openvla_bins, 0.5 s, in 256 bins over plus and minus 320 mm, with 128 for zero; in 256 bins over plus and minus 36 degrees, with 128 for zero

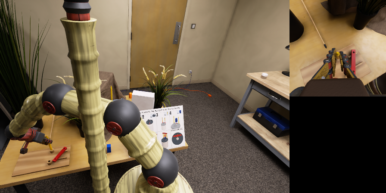R -601 279 1027, 2 43 90, 99 14 -8, 11. Base. Camera 943, 7 -84 -54

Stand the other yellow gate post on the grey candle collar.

134 112 113 122 124 128 0 128 128 128
